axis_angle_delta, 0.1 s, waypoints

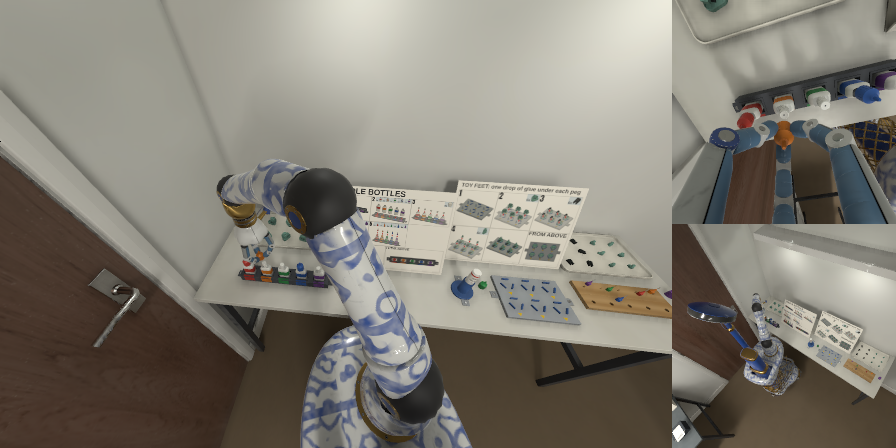R 478 289 922, -2 0 -100, -88 -48 2, 17, tips 0 -16 146, 14 8 147, -15 8 146. Base. Camera 18 135 1508, 67 -14 -73, -20 -98 0

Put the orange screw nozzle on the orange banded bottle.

position: 0.2 0.2 -0.2; rotation: 0.17 -0.07 0.98 1.4; gripper: 0.2; thumb: 0.0 0.6 -0.3; index: -0.8 -0.5 -0.4; middle: 0.9 -0.4 -0.4
base: 0.0 0.0 0.0
